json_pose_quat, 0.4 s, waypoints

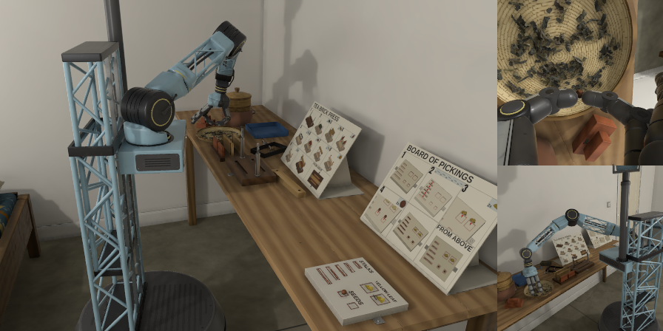R 296 783 834, -20 1 -98, -98 4 20, 4, tips 0 -15 158, 30 111 168, 0 12 161, -30 115 165. Base. Camera 249 -1472 1520, 9 92 -38, 100 -10 1
{"arm": {"position": [0.296, 0.783, 0.834], "rotation": [0.069, 0.689, -0.718, -0.073], "gripper": 0.004, "thumb": [0.000, -0.015, 0.158], "index": [0.030, 0.111, 0.168], "middle": [0.000, 0.012, 0.161], "ring": [-0.030, 0.115, 0.165]}, "base": [0.000, 0.000, 0.000]}

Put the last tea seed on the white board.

{"arm": {"position": [0.341, 0.648, 0.897], "rotation": [0.061, 0.631, -0.770, -0.076], "gripper": 0.000, "thumb": [0.000, -0.013, 0.157], "middle": [0.000, 0.009, 0.159], "ring": [-0.030, 0.117, 0.164]}}
